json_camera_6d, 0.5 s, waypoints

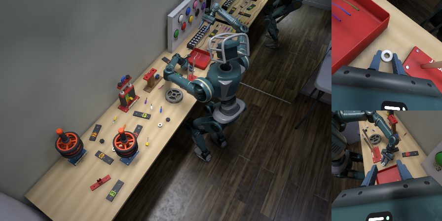R 316 -700 1972, -53 84 13, -75 -54 38, 54. L 248 -377 2125, 74 43 52, -5 81 -59, 30. Base. Camera 1521, -1 -59 -81
{"right": {"position": [0.316, -0.700, 1.972], "rotation": [-0.387, -0.107, -0.916, -0.753, -0.537, 0.381], "gripper": 0.054}, "left": {"position": [0.248, -0.377, 2.125], "rotation": [0.671, -0.410, -0.618, -0.051, 0.806, -0.590], "gripper": 0.030}, "base": [0.000, 0.000, 0.000]}

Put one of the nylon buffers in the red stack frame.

{"right": {"position": [0.316, -0.700, 1.972], "rotation": [-0.387, -0.106, -0.916, -0.753, -0.537, 0.381], "gripper": 0.054}, "left": {"position": [0.243, -0.398, 2.091], "rotation": [0.672, -0.410, -0.617, -0.051, 0.805, -0.591], "gripper": 0.000}, "base": [0.000, 0.000, 0.000]}
